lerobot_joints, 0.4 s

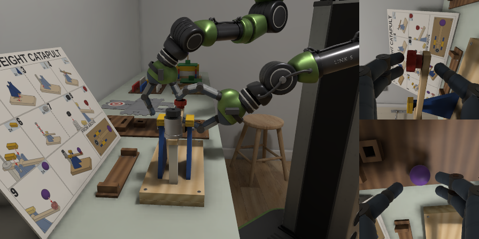R joints 1 -11 98 -29 -58 -132, 439 -272 835, 0 0 -100, -77 64 0, 47, tips 0 -33 145, 12 31 147, -12 31 147. L joints -41 -7 79 -2 -23 3, 479 -119 887, 77 -64 -4, -3 3 -100, 44, tips 0 31 145, 12 -30 147, -12 -30 147. Torso joints 746. Base. Camera 868 399 1069, -56 -77 -31, -81 59 0
{"right_j1.pos": 1.0, "right_j2.pos": -11.3, "right_j3.pos": 98.5, "right_j4.pos": -28.9, "right_j5.pos": -57.6, "right_j6.pos": -131.7, "right_grip.pos": 37, "right_thumb_x.pos": 0.0, "right_thumb_y.pos": -32.6, "right_thumb_z.pos": 145.1, "right_index_x.pos": 11.5, "right_index_y.pos": 31.5, "right_index_z.pos": 146.7, "right_middle_x.pos": -11.5, "right_middle_y.pos": 31.5, "right_middle_z.pos": 146.7, "left_j1.pos": -40.9, "left_j2.pos": -7.2, "left_j3.pos": 78.5, "left_j4.pos": -2.4, "left_j5.pos": -23.3, "left_j6.pos": 2.8, "left_grip.pos": 35, "left_thumb_x.pos": 0.0, "left_thumb_y.pos": 31.2, "left_thumb_z.pos": 145.2, "left_index_x.pos": 11.5, "left_index_y.pos": -29.9, "left_index_z.pos": 146.7, "left_middle_x.pos": -11.5, "left_middle_y.pos": -30.3, "left_middle_z.pos": 146.6, "t1.pos": 746.2, "forward.pos": 0.0, "left.pos": 0.0, "turn_left.pos": 0.0}

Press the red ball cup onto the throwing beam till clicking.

{"right_j1.pos": 0.9, "right_j2.pos": -11.3, "right_j3.pos": 98.4, "right_j4.pos": -29.0, "right_j5.pos": -57.5, "right_j6.pos": -131.6, "right_grip.pos": 37, "right_thumb_x.pos": 0.0, "right_thumb_y.pos": -32.8, "right_thumb_z.pos": 145.1, "right_index_x.pos": 11.5, "right_index_y.pos": 31.9, "right_index_z.pos": 146.6, "right_middle_x.pos": -11.5, "right_middle_y.pos": 31.6, "right_middle_z.pos": 146.7, "left_j1.pos": -42.4, "left_j2.pos": -7.2, "left_j3.pos": 78.4, "left_j4.pos": -5.0, "left_j5.pos": -23.2, "left_j6.pos": 5.8, "left_grip.pos": 34, "left_thumb_x.pos": 0.0, "left_thumb_y.pos": 29.4, "left_thumb_z.pos": 145.2, "left_index_x.pos": 11.5, "left_index_y.pos": -28.1, "left_index_z.pos": 146.7, "left_middle_x.pos": -11.5, "left_middle_y.pos": -28.4, "left_middle_z.pos": 146.6, "t1.pos": 746.2, "forward.pos": -0.1, "left.pos": -0.1, "turn_left.pos": 0.0}
